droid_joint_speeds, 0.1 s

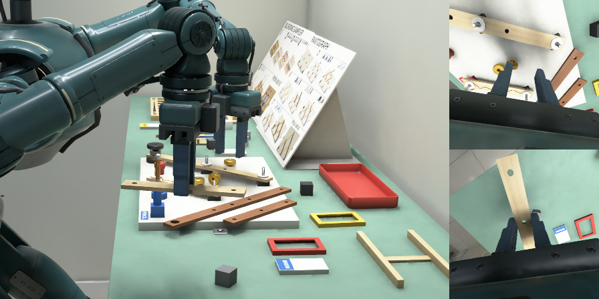R joints 107 91 -82 120 -77 113 -133, 307 -411 139, -1 -1 -100, 25 97 -1, 24. L joints 113 19 -106 100 110 -79 -54, 419 31 74, 0 0 -100, 77 -64 0, 38. Torso joints 243. Base. Camera 260 -1401 442, 10 96 -25, 100 -10 2

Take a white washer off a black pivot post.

[0.00, 0.01, 0.00, 0.00, 0.00, 0.00, -0.01, 0.83, 0.16, -0.45, -0.21, 0.09, -0.22, -0.27, 0.42, 0.70, 0.000, 0.000, 0.000, 0.00]
